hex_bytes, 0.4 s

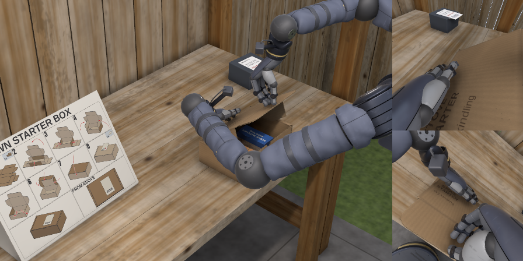R 220 949 1493, 30 88 -36, -70 46 55, 10, tips 15 35 124, 21 59 125, 4 59 125, -12 60 122, -28 63 110. L 132 1098 1525, 60 79 -13, -1 -15 -99, 29, tips 56 -104 74, 26 -144 97, 4 -153 102, -17 -142 101, -40 -121 88. Base. Camera 1180, 0 58 82, 100 -1 0

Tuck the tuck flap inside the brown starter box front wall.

7C67B0B376538057F3E208037F4802800800800800800800800800800800800800800800800800800800B37800800800800800800800800800800800800800800800800800800
